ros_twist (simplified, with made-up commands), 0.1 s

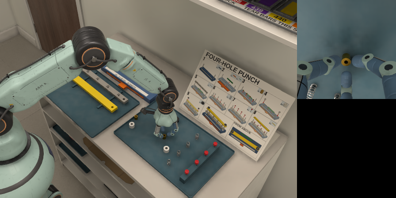R 504 -279 40, 0 -1 -100, 100 2 0, 21, tips 0 -19 147, 16 9 146, -16 9 147. Base. Camera -131 -816 1125, 49 48 -73, 70 -71 0

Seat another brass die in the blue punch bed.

twist: {linear: {x: -0.004, y: -0.004, z: -0.055}, angular: {x: 0.00, y: 0.00, z: 0.00}}
gripper: {position: 0.021}
thumb: {thumb_x: 0.000, thumb_y: 0.000, thumb_z: 0.000}
index: {index_x: 0.000, index_y: 0.000, index_z: 0.000}
middle: {middle_x: 0.000, middle_y: 0.000, middle_z: 0.000}
cmd_vel: {linear: {x: 0.000, y: 0.000}, angular: {z: 0.00}}
